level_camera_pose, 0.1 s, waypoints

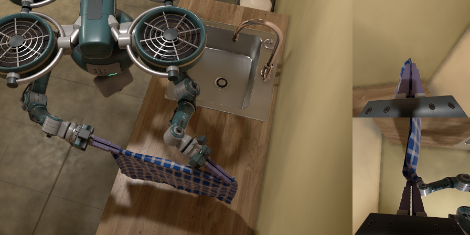R -205 1103 418, 93 25 -28, 29 0 96, 3. L 169 1104 314, 77 26 -58, -49 -34 -81, 3. Camera 1458, 0 90 44, 100 0 0
R449776355593525472529500596003 L542776329577526442451466419003

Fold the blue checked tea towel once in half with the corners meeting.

R449778356592527472529500596005 L543778329577526442452466419005
